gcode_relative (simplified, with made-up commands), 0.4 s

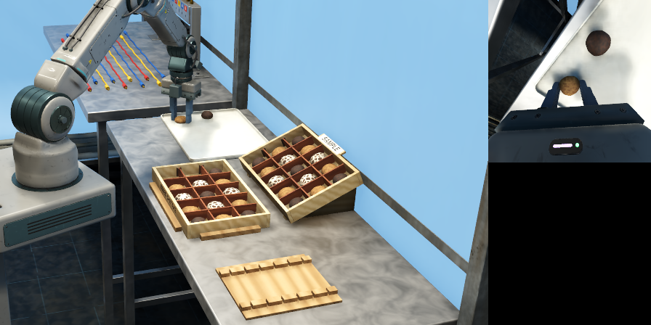R 608 210 878, 1 0 -100, 42 -91 1, 39. Base. Camera -678 -1529 1706, 61 68 -41, 76 -65 4

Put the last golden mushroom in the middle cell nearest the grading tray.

G91 G1 X-1.6 Y-1.7 Z37.6 A0.0 B0.0 C0.0 S37.4
